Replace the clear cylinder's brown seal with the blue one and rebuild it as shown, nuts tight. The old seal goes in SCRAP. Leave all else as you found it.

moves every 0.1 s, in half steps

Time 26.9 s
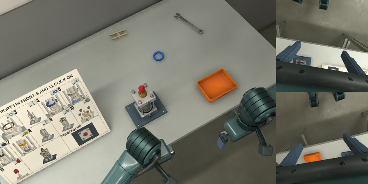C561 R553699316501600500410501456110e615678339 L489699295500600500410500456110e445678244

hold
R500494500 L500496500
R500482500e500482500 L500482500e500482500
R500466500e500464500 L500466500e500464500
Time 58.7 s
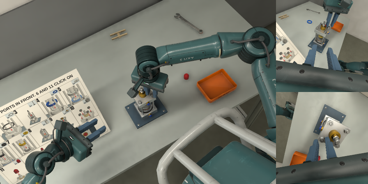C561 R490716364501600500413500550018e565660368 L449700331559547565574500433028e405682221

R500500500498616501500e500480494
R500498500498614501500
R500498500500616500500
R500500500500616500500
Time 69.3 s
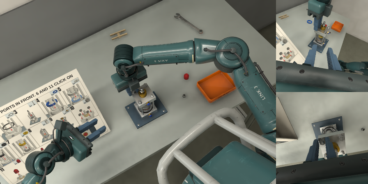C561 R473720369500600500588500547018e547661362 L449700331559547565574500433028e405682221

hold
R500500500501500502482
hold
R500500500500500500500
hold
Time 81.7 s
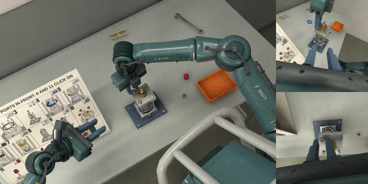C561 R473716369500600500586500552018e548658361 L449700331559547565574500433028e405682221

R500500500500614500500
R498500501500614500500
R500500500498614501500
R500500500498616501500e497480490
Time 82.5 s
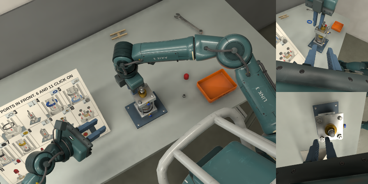C561 R473717369500600500550500413018e547652358 L449700331559547565574500433028e405682221

R500524500500536500500
R500518500
hold
R500500500
hold
R500502500500500500482
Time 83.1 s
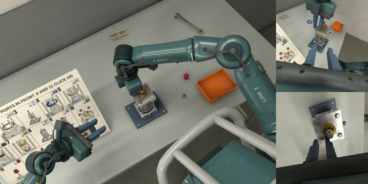C561 R473720369500600500542500409018e546652358 L449700331559547565574500433028e405682221

hold
R500500500
hold
R500500500500492500500
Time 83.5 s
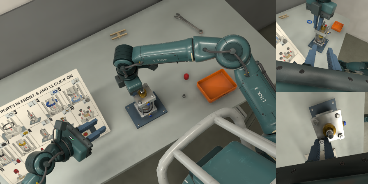C561 R473720369500600500542500409012e546652358 L449700331559547565574500433028e405682221

R500500500500452500500
R500500500500408500500
R500500500500384500500
R500500500502378499500
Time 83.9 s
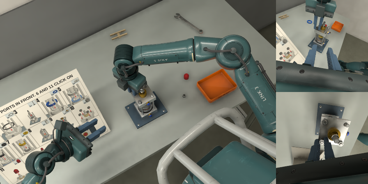C561 R473720369500600500583500444012e547655360 L449700331559547565574500433028e405682221

R500500500502378499500
R500500500502378499500
R501500502500378500500
R501500502500378500500
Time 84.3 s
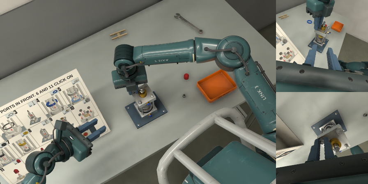C561 R473720369500600500599500517012e548659361 L449700331559547565574500433028e405682221

R498500501502378499500e501508502
R498500501503378501500
R498500501501378502500
R498500501500378500500
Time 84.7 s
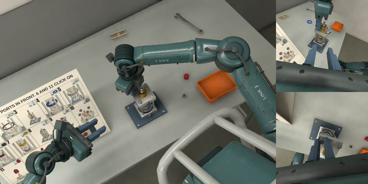C561 R474720369500600500541500591012e548661362 L449700331559547565574500433028e405682221

R498500501500378500500
R498500501500380500500
R498500501501380502500
R497500499501378502500
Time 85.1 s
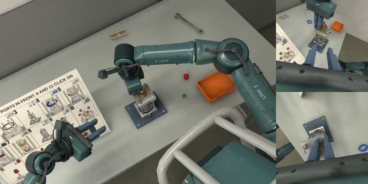C561 R474720369500600500457501590012e548664363 L449700331559547565574500433028e405682221

R497500499503378501500
R497500499502380499500
R497500499502378499500
R497500499500378500500e500502500
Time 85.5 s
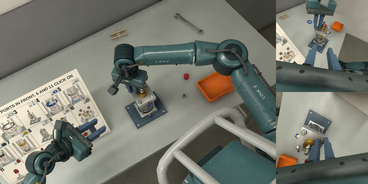C561 R474719370500600500406500535012e548667364 L449700331559547565574500433028e405682221

R499500498500376500500
R499500498500378500500
R499500498500378500500
R499500498502386499500
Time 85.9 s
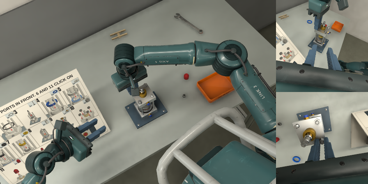C561 R473719370500600500419500441012e548668364 L449700331559547565574500433028e405682221

R499500498502426499500
R499500498500470500500
hold
hold
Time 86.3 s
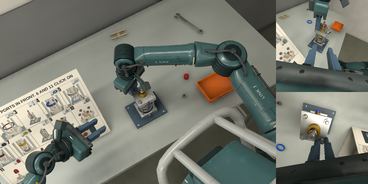C561 R473719369500600500442500418012e548668364 L449700331559547565574500433028e405682221

R501500497500500500515
R501500497500500500506
hold
R501500502
